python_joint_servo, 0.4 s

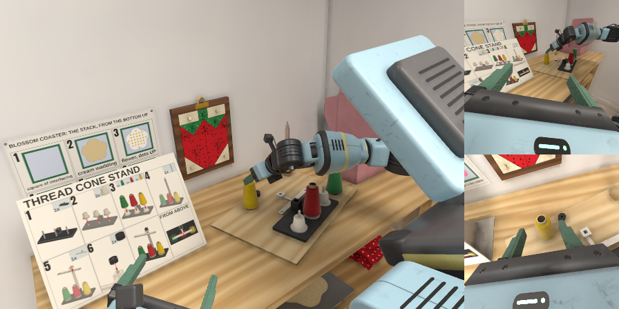R joints 125 7 -87 65 -135 68 66, 759 -11 142, 77 1 -64, 1 -100 0, 65. L joints 21 49 57 122 120 -69 132, 406 425 266, 72 -69 -7, -68 -68 -27, 110. Torso joints 299. Base. Camera 25 543 633, 77 -49 -40, -56 -82 -8
right.servo_j([2.173, 0.115, -1.512, 1.142, -2.360, 1.194, 1.146])
right.gripper.move(0.065)
left.servo_j([0.370, 0.849, 1.003, 2.128, 2.090, -1.211, 2.302])
left.gripper.move(0.110)
torso.move(0.299)
base.move(0.000, 0.000, 0.000)

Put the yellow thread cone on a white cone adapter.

right.servo_j([2.130, 0.057, -1.522, 0.985, -2.372, 1.098, 1.095])
